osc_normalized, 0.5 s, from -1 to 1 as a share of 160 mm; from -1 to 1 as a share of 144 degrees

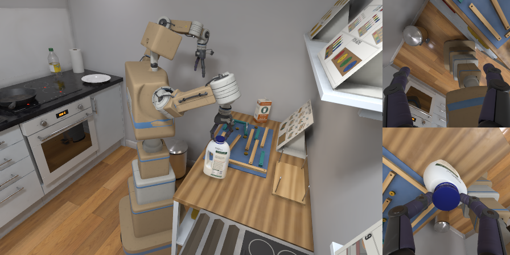R 292 -315 239, 0 0 -100, -100 3 0, 41, tips 0 -29 145, 0 28 146. L 358 197 432, 0 0 -100, 0 -100 0, 126, tips 0 75 146, 0 -74 147. Base. Camera -207 -1142 837, 32 80 -50, 94 -34 7

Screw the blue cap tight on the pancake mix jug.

[0.003, 0.004, -0.020, 0.000, -0.001, -0.260, 0.59, 0.000, 0.000, 0.000, 0.000, 0.000, 0.000, -0.002, 0.002, 0.000, 0.000, 0.000, 0.000, -1.00, 0.000, 0.000, 0.000, 0.000, 0.000, 0.000, 0.000, 0.000, 0.000]
